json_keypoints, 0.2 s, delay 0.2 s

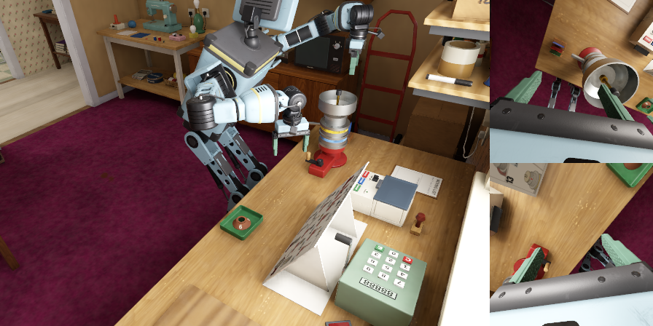R 440 -351 972, -1 0 -100, -80 -60 1, 102. L 554 83 1156, 1 0 -100, 8 -100 0, 100. Base. Camera 790 -1383 1687, -38 72 -58, 90 44 -3
{"right": {"points": [441.7, -351.5, 1091.5, 489.4, -314.9, 971.0, 391.1, -387.8, 972.1]}, "left": {"points": [553.3, 83.0, 1275.8, 558.9, 23.4, 1155.6, 548.9, 143.4, 1156.0]}, "base": [0.0, 0.0, 0.000]}

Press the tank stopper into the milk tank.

{"right": {"points": [441.7, -351.3, 1091.5, 489.4, -314.8, 970.9, 391.1, -387.8, 972.1]}, "left": {"points": [558.4, 117.1, 1252.8, 563.7, 57.8, 1132.5, 553.6, 177.9, 1133.2]}, "base": [-0.1, -0.1, 0.000]}
